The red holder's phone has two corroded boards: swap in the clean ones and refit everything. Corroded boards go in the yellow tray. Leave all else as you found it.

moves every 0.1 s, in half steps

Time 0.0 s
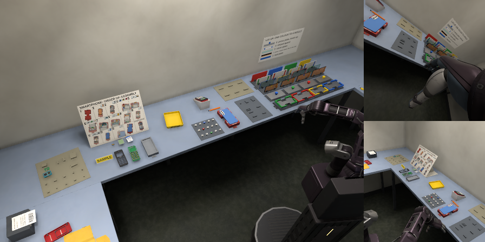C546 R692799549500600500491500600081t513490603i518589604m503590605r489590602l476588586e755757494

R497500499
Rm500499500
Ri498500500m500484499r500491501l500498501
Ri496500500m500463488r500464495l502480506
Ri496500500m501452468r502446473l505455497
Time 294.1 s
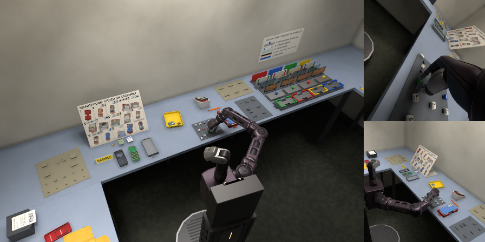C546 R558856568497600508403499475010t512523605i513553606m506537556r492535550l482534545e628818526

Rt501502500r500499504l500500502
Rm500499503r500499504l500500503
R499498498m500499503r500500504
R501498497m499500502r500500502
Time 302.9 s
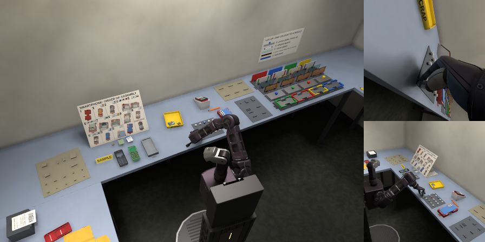C546 R539858554551584519474494596000t513531605i515540604m505537559r492534553l483533548e575779518

Ri500500499r500500498
Rt500506498i500500499m500500498r500500498l500500498
Ri500500499
Rt501509498i501497499r499501499l500501499
hold
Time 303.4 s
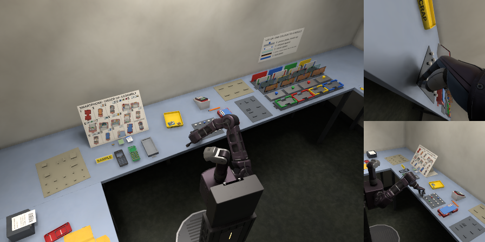C546 R539858554551584519474494596000t512532605i515540605m505537557r492534551l482534546e575779518

Rt501510498i501496498
Rr500500499
Rm500500499
hold
Rr500501499
Rt501508497
Rl500500499
Rt501509498m500500501r500500501l501500500
R499498498
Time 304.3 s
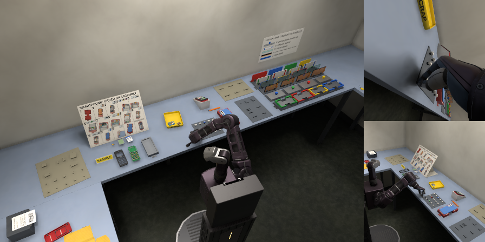C546 R539858554551584519474494596000t512532605i515540604m505537556r492535550l482534545e575779518

R499492496t501506499i499501500
R497486497t501505499i499502501m500500503r500499502l500499502
R497482497m500500504r500499503l500499503
R497480499499500503500t501504499
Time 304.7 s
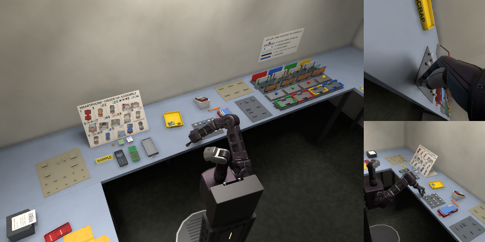C546 R538856554551584519474494596000t512533605i514542605m505536559r492534552l482533547e575778517

R503484501497500510500t501499500i500504501m500500502
R505488502494500517500t501493500i499510501m500500502r500500502l500500501e534490499
R508490503494500522500t501489499i499513500l500500501
R508488503492500524500t500490499l500500501
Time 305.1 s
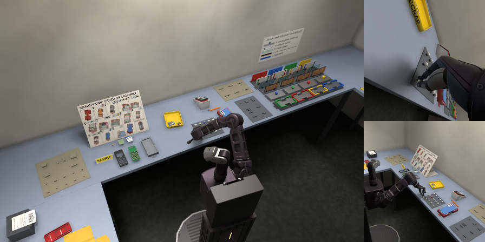C546 R539854555543589516475495597002t513528605i513549607m505536562r492534555l482533549e582776517

R508488503491500527500r500500501
R510490505491500527500i499504499
R508492503493500520500
R505494502496500512500
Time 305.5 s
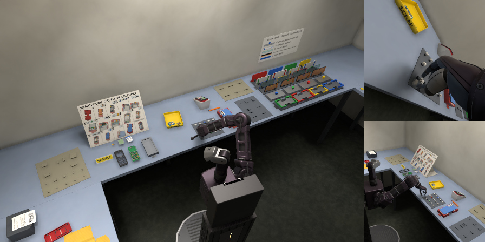C546 R540852556527596510476496597011t512522604i513556605m505537562r492534555l482533550e593776518

hold
R499498498499500503500
hold
hold
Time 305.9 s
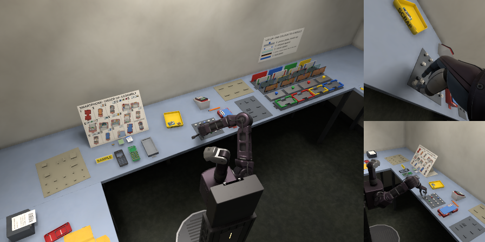C546 R540852556524597509476497597012t512522604i513556605m505537562r492534555l482533550e595777519

hold
R497500499500494500500t500501500i500499500
R499500498498488501500t501506499i501494499m500500498r500500499l500500499e520510507
R499500498497482503500t500501500i500499500m500501500r500499500l500500501e535520512
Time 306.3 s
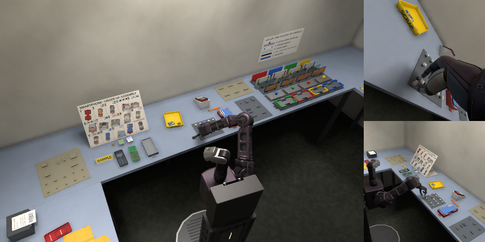C546 R540852556523597510471497596008t513525604i513553605m505537561r492534555l482533549e596777519

R502500499497476503500t500504499i500496499m500500499r500500499l501500500
R501500497497470503500t500498501i500502501m500500501r500500501e548528513
R501500497495466504500e555536515
R502502499493464505500
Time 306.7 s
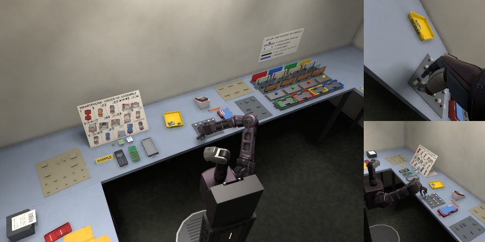C546 R541852556518598511452499588009t513524605i513555606m505537562r492534556l483533550e605783522

R500502500493462505500
R499500498495462504500
R499500498495462504500
R502500499493464505500
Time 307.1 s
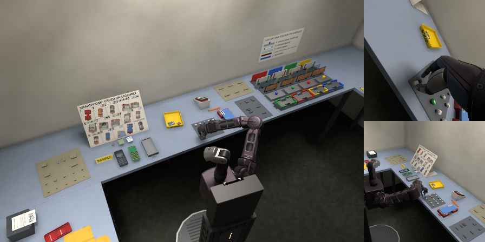C546 R541852556513599511430501572010t513523605i513555606m505537562r492534556l483533550e614787522

R502502499493464505500
R501502497493462505500
R501502497495462504500
R502500499495462504500
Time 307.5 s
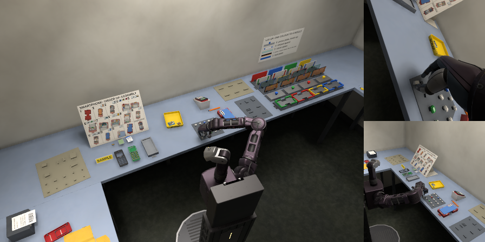C546 R541853556507599510415501552010t513523605i513555606m505537562r492534556l483533550e620792522

R500500500493462505500
R500500500494462507500
R500502500496462506500
R502502499495462504500
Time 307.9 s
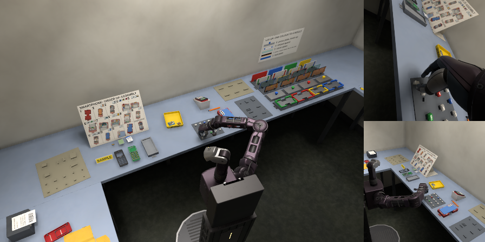C546 R541853556501600507404499528010t513523605i513555606m505537562r492534556l483533550e624798523

R502502499495462504500e506530509
R500502500495462504500
R500502500495464504500
R500500500495466504500
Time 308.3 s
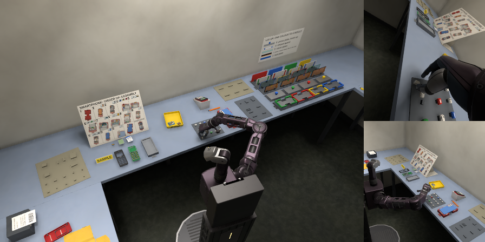C546 R541854556497600502400497504010t513523605i513555606m505537562r492534556l483533550e624804525

R501500497495470504500
R499500498497478503500
R499500498498484501500
R499500498498490501500
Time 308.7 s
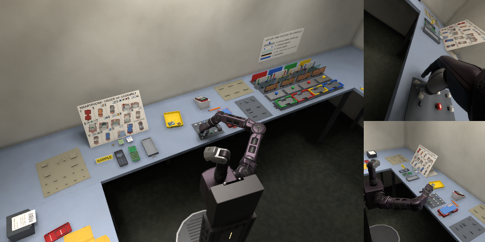C546 R542854556495600500401495489010t513523605i513555606m505537562r492534556l483533550e623808527

hold
hold
hold
R497506499
R497512499
